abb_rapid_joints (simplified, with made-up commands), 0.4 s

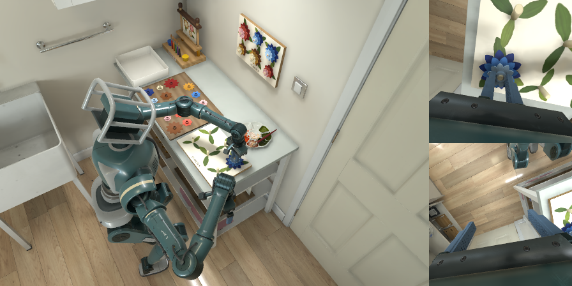R joints 114 81 -93 124 -75 104 -135, 331 -338 182, 0 1 -100, -1 100 1, 110. L joints 88 -3 -89 55 88 -89 70, 537 -47 60, 0 0 -100, -22 98 0, 21. Torso joints 307. Base. Camera 56 -840 1335, 26 57 -78, 92 -39 2
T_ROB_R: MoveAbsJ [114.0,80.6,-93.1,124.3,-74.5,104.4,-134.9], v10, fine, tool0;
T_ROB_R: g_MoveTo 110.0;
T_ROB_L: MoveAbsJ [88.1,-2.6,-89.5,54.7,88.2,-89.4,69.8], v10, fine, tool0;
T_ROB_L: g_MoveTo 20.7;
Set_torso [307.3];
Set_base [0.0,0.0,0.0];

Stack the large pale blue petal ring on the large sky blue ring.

T_ROB_L: g_MoveTo 32.1;
Set_base [0.0,-0.1,0.0];
